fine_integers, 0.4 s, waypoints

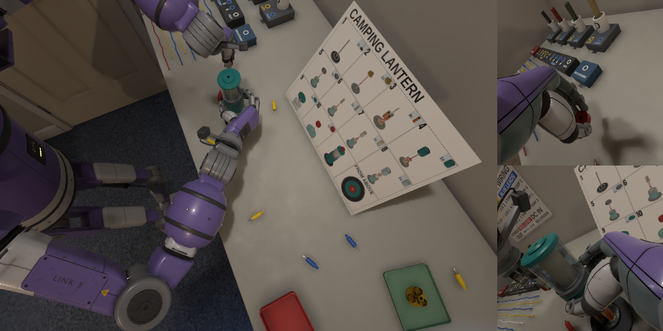R 522 -6 116, -1 94 -33, 100 1 0, 49, tips 13 13 124, 23 78 126, 6 78 126, -10 43 56. L 556 138 98, 0 1 -100, -42 -91 -1, 18, tips 16 -30 124, 23 -63 125, 6 -64 125, -10 -43 55. Base. Camera 457 -393 681, 5 32 -94, 93 -37 -8
52152,-571,11596,-14489,-14549,-10226,4945,1336,1320,12438,2344,7753,12561,577,7778,12585,-1002,4289,5557,55582,13820,9845,-30593,6693,-3,1804,1581,-3043,12377,2349,-6257,12483,622,-6436,12489,-988,-4289,5539,0,0,0

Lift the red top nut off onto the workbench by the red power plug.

52084,-548,18387,-14464,-14536,-10237,3449,1656,4043,11927,2249,6405,12336,575,6400,12216,-998,4216,5636,53635,17805,3664,-29637,10298,2,305,1567,-4375,11991,2249,-5686,12314,584,-5734,12223,-984,-4218,5601,2,-1,0
